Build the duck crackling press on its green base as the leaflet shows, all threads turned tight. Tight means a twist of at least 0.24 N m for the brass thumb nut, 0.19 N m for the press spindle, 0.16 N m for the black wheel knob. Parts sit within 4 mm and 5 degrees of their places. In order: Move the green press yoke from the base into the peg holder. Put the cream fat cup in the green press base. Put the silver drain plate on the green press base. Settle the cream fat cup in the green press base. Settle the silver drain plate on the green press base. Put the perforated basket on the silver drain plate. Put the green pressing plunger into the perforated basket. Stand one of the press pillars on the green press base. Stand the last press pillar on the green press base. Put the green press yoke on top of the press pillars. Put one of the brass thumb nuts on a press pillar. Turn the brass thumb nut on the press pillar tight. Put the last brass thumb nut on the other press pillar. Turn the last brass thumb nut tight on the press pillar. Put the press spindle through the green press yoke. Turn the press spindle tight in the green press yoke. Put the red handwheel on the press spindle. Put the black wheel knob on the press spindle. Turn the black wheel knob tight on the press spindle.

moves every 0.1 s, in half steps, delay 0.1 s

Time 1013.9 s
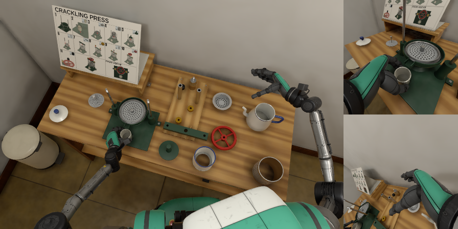C567 R582721378410542511512500599096t515488623i521606624m504606625r487607622l472604602e640732271 L442789348540581543569503428051t515486624i524421625m506420625r490458556l478458551e410709242

Lt500509500i500492500m500492500r500500503l501502502
Lt500511500i500490500m500490500r500501503l500501502
Lr500502507l500501504
Lt500504500l500501503
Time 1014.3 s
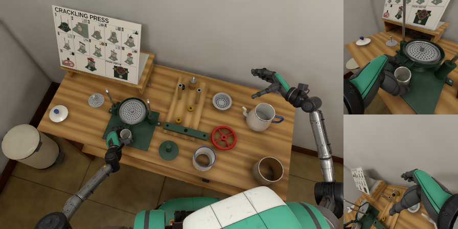C567 R582721378410542511512500599096t515488623i521606624m504606625r487607622l472604602e640732271 L442789348540581543569503428068t515495624i524411626m507411625r490459558l478459553e410709242

Ll501502505
Lr500500502l501501504
Lr500500502l501501504
Lr500500502
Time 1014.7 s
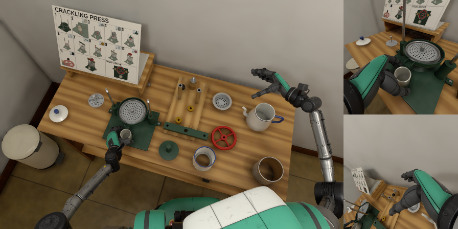C567 R582721378410542511512500599096t515488623i521606624m504606625r487607622l472604602e640732271 L442789348540581543569503428073t515497624i524410626m507410625r490460564l479461558e410709242

Lr500500502
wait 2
L498488496
L494474492
L488452486
L484436484
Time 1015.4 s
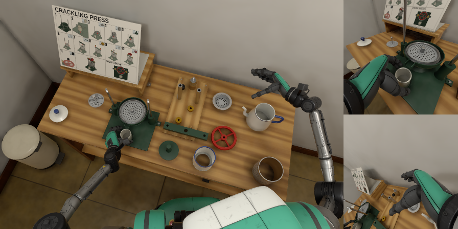C567 R582721379410542511512500599096t515488623i521606624m504606625r487607622l472604602e640732271 L441787347540581543569504428073t515497624i524410626m507410625r490460566l479461560e409707241

L488432496498504502500
L496434516496506504500
L502422536494510506500
L504404546490512510500
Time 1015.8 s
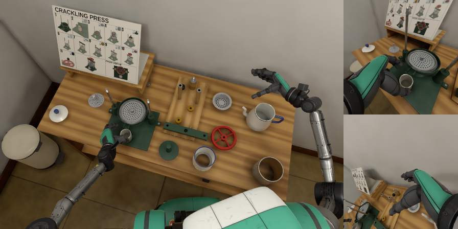C567 R582721378410542511512500599096t515488623i521606624m504606625r487607622l472604602e640732271 L439774346540582541568504427073t515497624i524410626m507410625r490460566l479461560e407697238

L504392550490512510500
L506392548490514510500
L504392548490514510500
L504392548490514510500
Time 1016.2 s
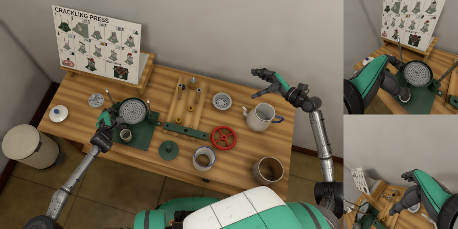C567 R582721379410542511512500599096t515488623i521606624m504606625r487607622l472604602e640732271 L440753356537587532561503421073t515497624i524409626m507409625r490460566l479461560e408696241

L506392550490514510500
L506396548490512512500e518514570
L506406542492510510500e520504570
L504420536494510508500
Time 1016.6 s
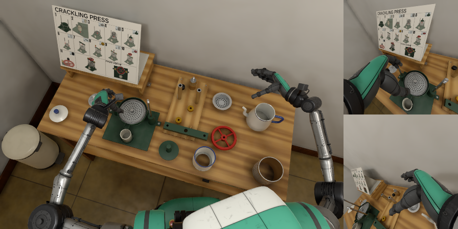C567 R582721378410542511512500599096t515488623i521606624m504606625r487607622l472604602e640732271 L441731365533592522553501415073t515497624i524409626m507409625r490460566l479461560e410700253

L502444526496508506500
L500462518496504504500
L500480508
L500492502
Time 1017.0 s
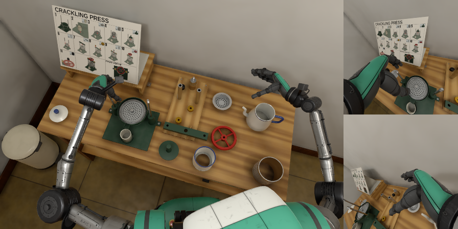C567 R582721379410542511512500599096t515488623i521606624m504606625r487607622l472604602e640732271 L441718371530594516548500412073t515497624i524409626m507409625r490460566l479461560e414700263

hold
hold
Lm500501500
Lt500503500i498495500m499512498
Lt500509500i495490500m498532483
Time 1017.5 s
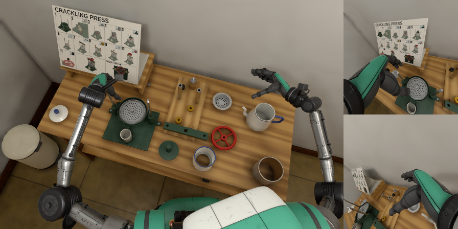C567 R582721378410542511512500599096t515488623i521606624m504606625r487607622l472604602e640732271 L441717371530594516548500412072t515497624i524409626m507410625r490460566l479461560e414700264

Lt500513499i493487499m499543461
Lt500512499i493491498m501532456
Lm501514469
Lt500502499i498498499m501503487
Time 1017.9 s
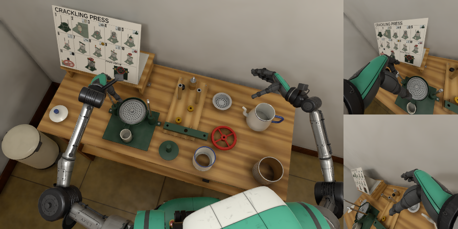C567 R582721378410542511512500599096t515488623i521606624m504606625r487607622l472604602e640732271 L441717371530594516548500412071t515511623i516396624m506455583r490460566l479461560e414700264

Lm500501495
hold
L502512500t500491502i500506501
L504536502t500485502i500511501
L506564504i500512500
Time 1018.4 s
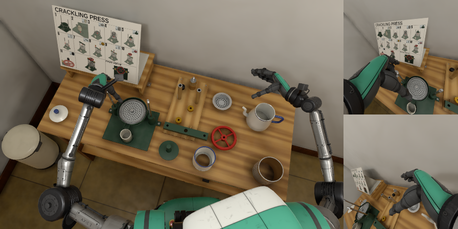C567 R582721378410542511512500599096t515488623i521606624m504606625r487607622l472604602e640732271 L441718371530594516548500412068t515511623i515398625m506457574r490460566l479461560e414700264

L510588506
L512604506i500508499
L514610506t500498498i500512500
L512608506t500493499i500514500
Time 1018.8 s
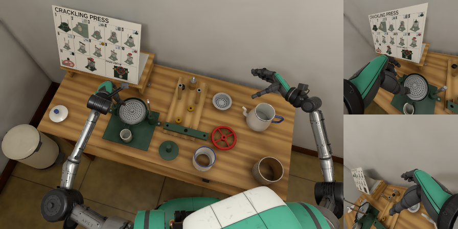C567 R582721378410542511512500599096t515488623i521606624m504606625r487607622l472604602e640732271 L443735372530594516548499412048t515496625i515411625m506457574r490460566l479461560e415705262

L514608506t500490499i500506500e508526500
L512598506t500489500i500504500
L510586506t500499500i500503500
L508566504t501495500i501511499m500500498r500500498l500499498
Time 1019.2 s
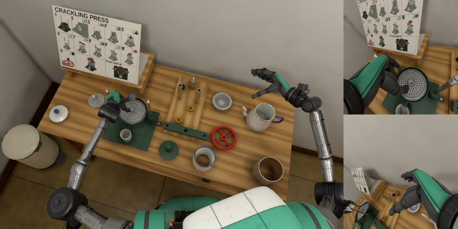C567 R582721378410542511512500599096t515488623i521606624m504606625r487607622l472604602e640732271 L446757374530594516548499412032t515487624i515423625m506457574r490460566l479461560e417711263

L506548502t500498500i500501500m500499500r501500500l500499500
L504528500t500496500
L502512500t500495500i500501500m500500501r500500501
Lt500498500i500498500l500501500
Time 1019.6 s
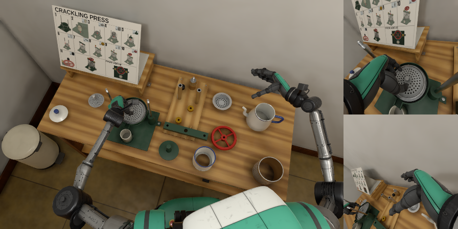C567 R582721379410542511512500599096t515488623i521606624m504606625r487607622l472604602e640732271 L447768375530594516548500412027t515484624i515426625m506456574r491460566l479460559e419715263

hold
hold
hold
L502508500t500498500i500502500
L506520500i500501500
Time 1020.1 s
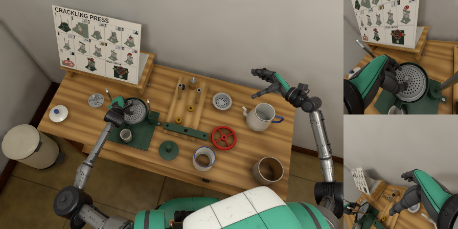C567 R582721378410542511512500599096t515488623i521606624m504606625r487607622l472604602e640732271 L447768375530594516549500413026t515481624i515425625m506457574r490460566l478461559e419715263

L508530502t500492499i500507499m500500499r500500499l501499499
L506530504502502500500t499497500i499503500m500499500r500499500l501500500
L506524504t500495499i500505500
L504518502t500502501i500499501m500500501r500500501l500500501
